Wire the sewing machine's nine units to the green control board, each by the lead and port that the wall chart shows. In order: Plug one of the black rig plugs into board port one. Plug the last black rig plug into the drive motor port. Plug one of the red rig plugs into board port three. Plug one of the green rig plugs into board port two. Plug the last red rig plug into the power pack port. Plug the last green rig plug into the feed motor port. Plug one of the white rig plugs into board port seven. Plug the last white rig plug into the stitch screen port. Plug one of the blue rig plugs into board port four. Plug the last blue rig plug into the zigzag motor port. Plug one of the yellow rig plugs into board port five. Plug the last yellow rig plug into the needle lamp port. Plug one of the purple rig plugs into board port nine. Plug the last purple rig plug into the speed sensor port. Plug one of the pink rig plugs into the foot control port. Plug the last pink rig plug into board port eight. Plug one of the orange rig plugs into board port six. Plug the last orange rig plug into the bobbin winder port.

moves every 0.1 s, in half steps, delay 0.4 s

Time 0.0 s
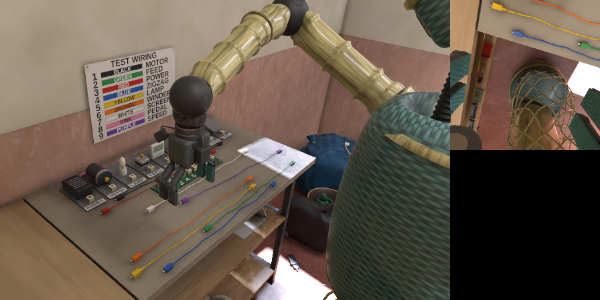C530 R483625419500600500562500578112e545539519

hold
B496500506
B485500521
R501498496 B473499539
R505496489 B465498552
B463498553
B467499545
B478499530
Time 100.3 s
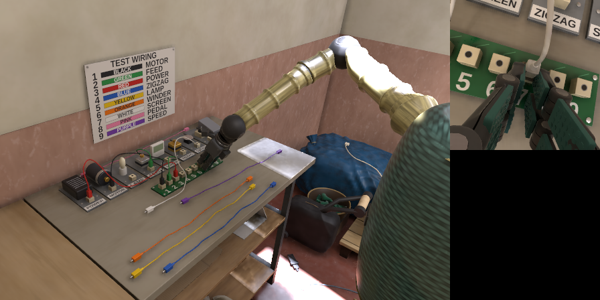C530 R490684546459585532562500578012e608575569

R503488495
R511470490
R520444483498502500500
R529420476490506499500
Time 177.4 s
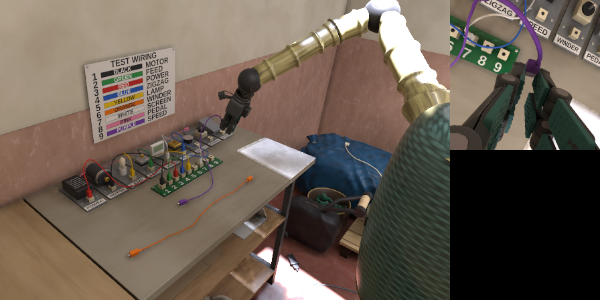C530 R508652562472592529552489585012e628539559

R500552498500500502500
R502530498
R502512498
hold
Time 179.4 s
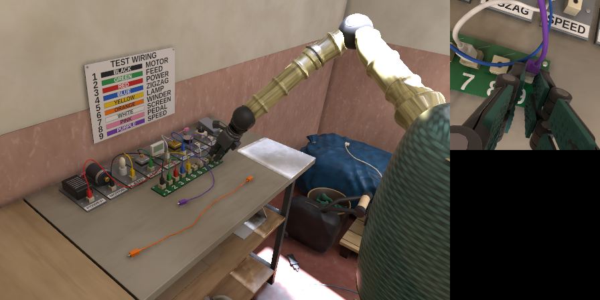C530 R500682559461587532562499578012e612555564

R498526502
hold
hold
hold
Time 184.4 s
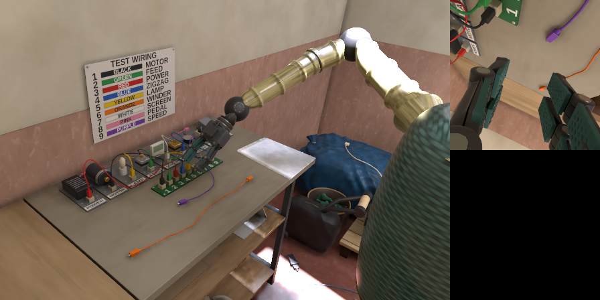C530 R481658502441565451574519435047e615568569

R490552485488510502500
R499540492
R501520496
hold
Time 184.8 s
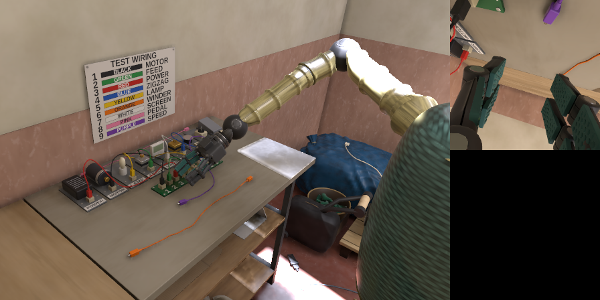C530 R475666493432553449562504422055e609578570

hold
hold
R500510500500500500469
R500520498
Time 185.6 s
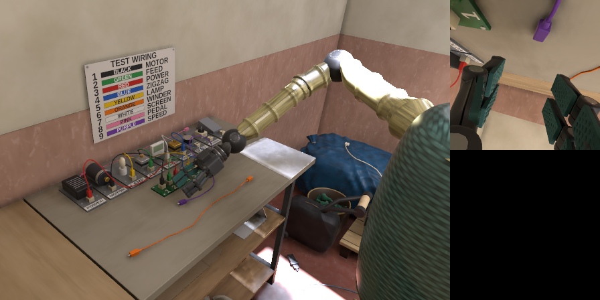C530 R474674491430550450558500419055e607588571

R500520500
R500510498
R500504498
hold
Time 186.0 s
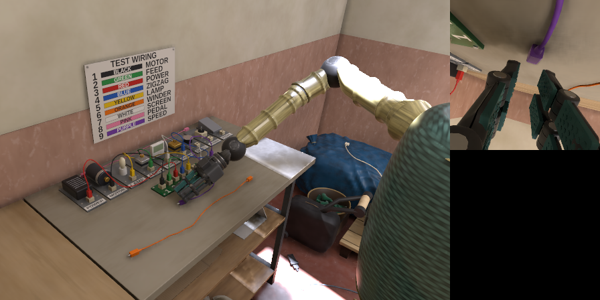C530 R474682491429550450558500418024e606594571

hold
R500500498500500500476
hold
hold
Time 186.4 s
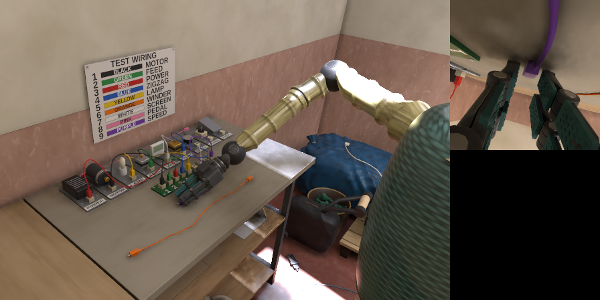C530 R474686491429550450558500418024e606597571

hold
hold
hold
R500478502502498500500
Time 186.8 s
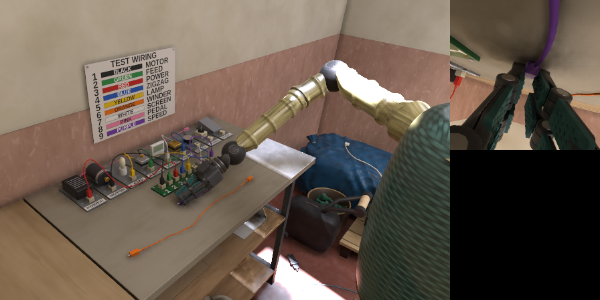C530 R474686491429550450558500418012e606597571

R501454504506496499500
R502440512516488498500
R503440518526480496500e494412487
R501442524530476498500e498422486
R502448528530476498500
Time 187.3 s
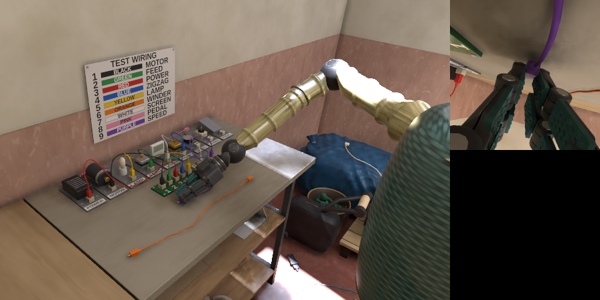C530 R474684491429550450558501419012e606596571

R502448528530476498500
R502448526530476498500
R501448524530476498500
R501448524530476498500e504448485
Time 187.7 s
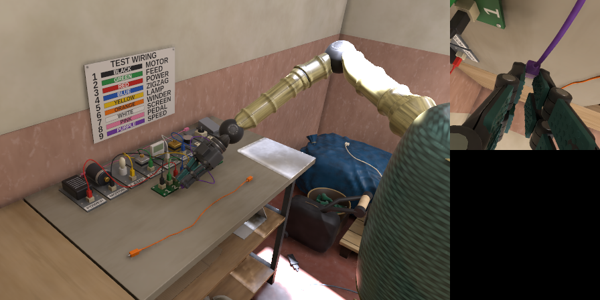C530 R474670496437560450569515430012e606579569

R502448526530476498500e504452485
R504450526530476498500e504454485
R502450528530476498500e502456484
R502452528530476498500e502460484
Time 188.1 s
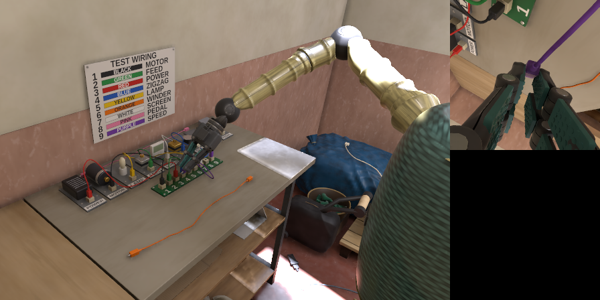C530 R475659502446571454581528448012e607566566

R502454530530476498500e500462484
R503456532530476500500e504462485
R503458534530476500500e502466486
R503460536530478498500e502468486
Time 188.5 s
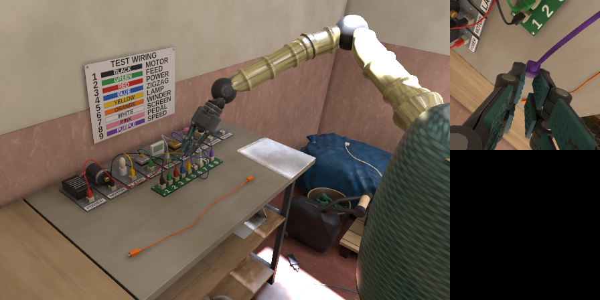C530 R476648508454580462588536470012e608556563

R501460538530478498500
R502462540530476498500
R504464540530476498500
R504466542530478498500
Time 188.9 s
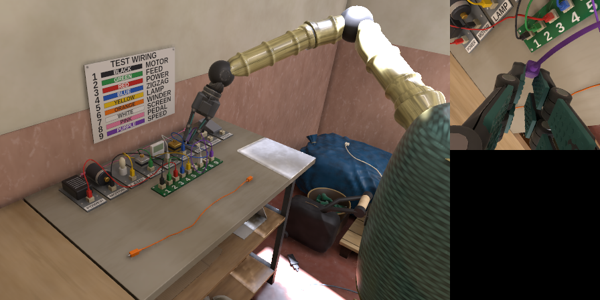C530 R476640514460587472591540492012e609549560

R505468546530478498500e505478489
R503470546530476500500e507482491
R503472548530476500500e507482491
R503474550530476498500e507482491
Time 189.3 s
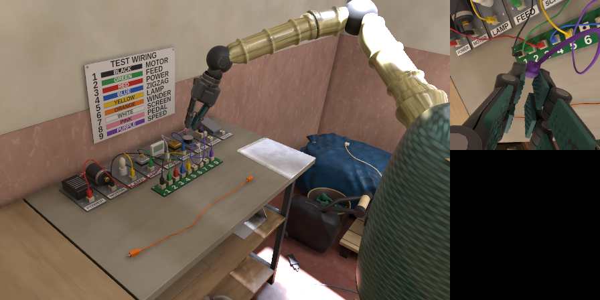C530 R477630524465593487591537520012e609542557

R503474552530478498500e507484493
R504478556530478498500
R506484558530476500500
R507488562530476500500
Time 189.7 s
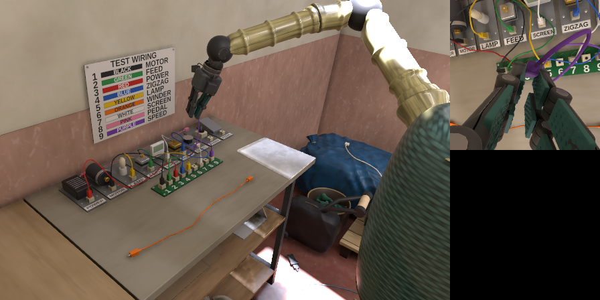C530 R478625534466594500586531541012e611538555

R508498568530478498500e512498502
R506510574530478498500e513508508
R509532579526480498500e514518514
R512552583520484499500e511526519
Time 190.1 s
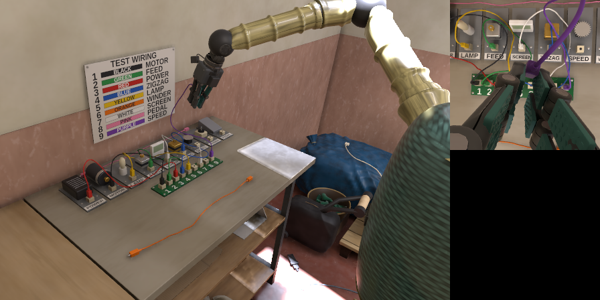C530 R479620548465592516576517563012e613535554

R513572577514490500500e507534521
R512584567e501540522
R510588557e497544523
R509592551e493546521
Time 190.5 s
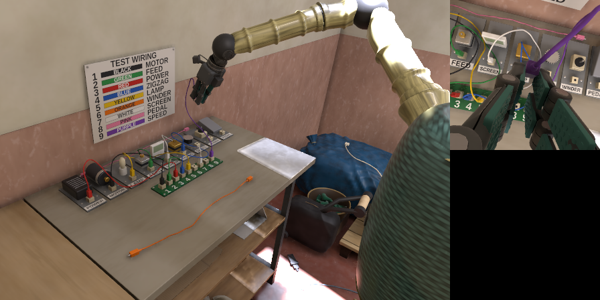C530 R480623562463589528566504575012e616537555

R508596543500500502500e486546518
R507598533e482544515
R505590518e479538511
R503578506e477532507
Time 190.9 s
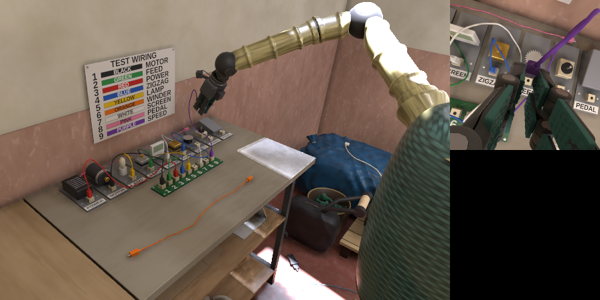C530 R482640577462587531562499578012e616545560

R502554498e482522505
R501530496e490514503
R500510498
hold
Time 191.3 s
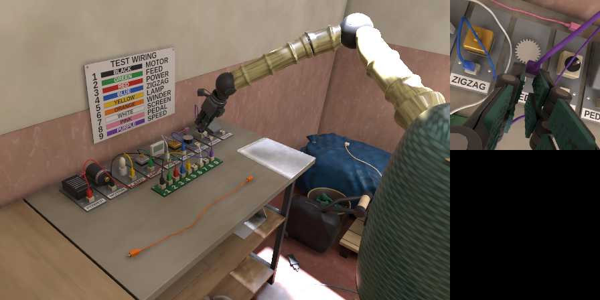C530 R483663585462587531562499578012e612555563

R500500498
hold
R502500498
R502512498
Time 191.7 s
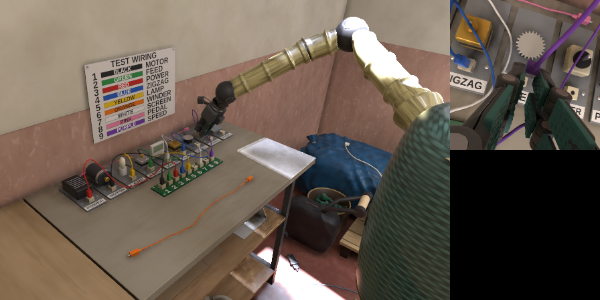C530 R484669585462587531562499578012e610558564

R502526498
R500536498
R498536498
R500532498
R500524498
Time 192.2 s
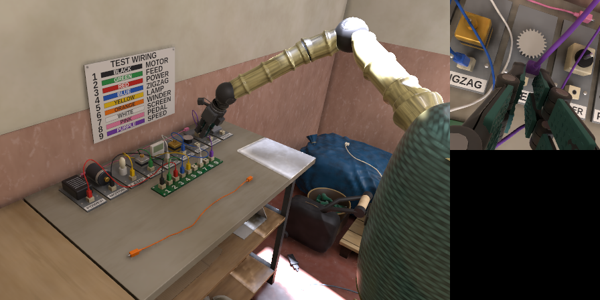C530 R484671585462587531562499578012e609558564

R500518498e499514504
R500514500
R502514500
R500512498
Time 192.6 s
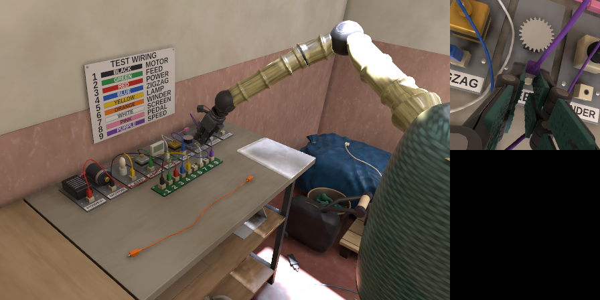C530 R484678585462587531562499578012e606561564

R500510498
R500510498
R500514498
R500516500
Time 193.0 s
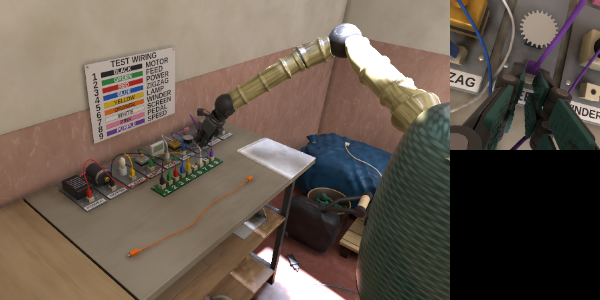C530 R484682585461587531562499578012e605564565

R500518500
R500520500
R500518500
hold
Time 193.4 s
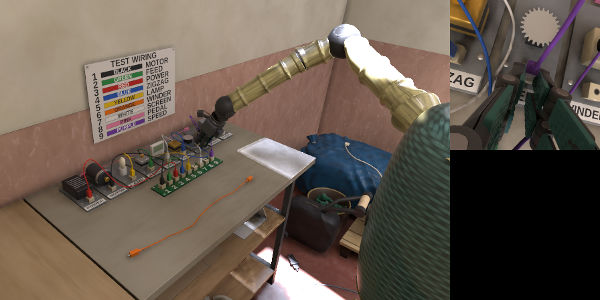C530 R484683585461586532562499578012e604564565

hold
R500506498500498498500
R500498498
R500496498500500500500
hold
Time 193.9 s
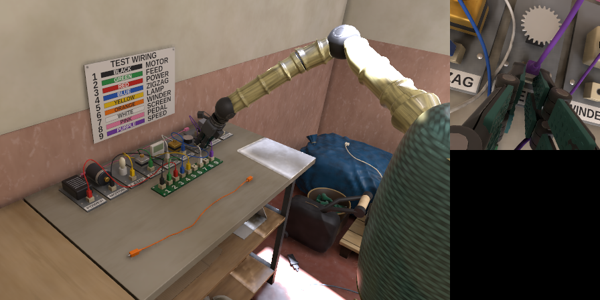C530 R484684585460586532562499578012e604565565

hold
hold
R500496498500500500510
R500496498500500500509
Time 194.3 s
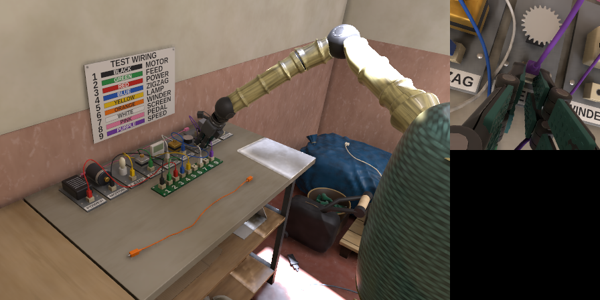C530 R484684585461586532562499578012e604564565

hold
hold
R502498498
R507480493
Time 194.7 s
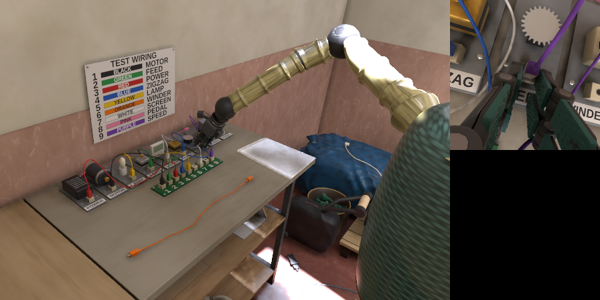C530 R484684585461586532562499578022e604564565

R514458486502498498500e526478500
R523434480503494493500e534464497
R527424476502490488500e533452491
R523430479505486479500e516452486
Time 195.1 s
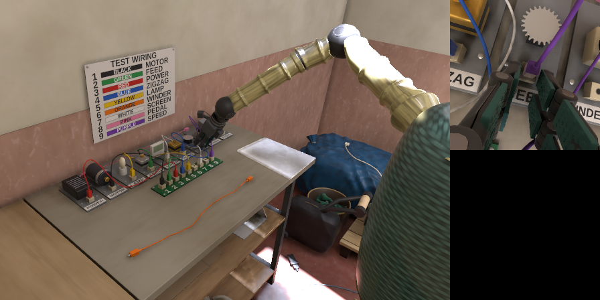C530 R484683585461586532562499578021e604564565

R518446483506482473500e498462484
R514456486506480469500e487466482
R512458488506478469500e483470482
R511460492508478469500
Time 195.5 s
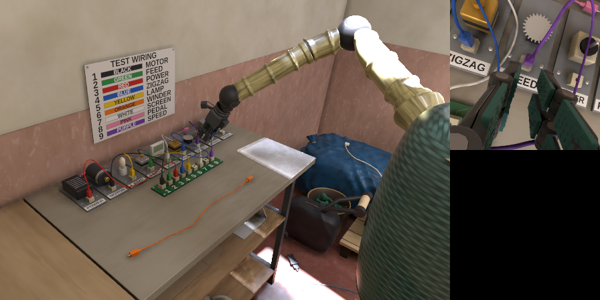C530 R488671582463587532559496581021e611557564

R506460499508478471500
R501466506506480471500
R499470510506480471500
R494474515508478471500
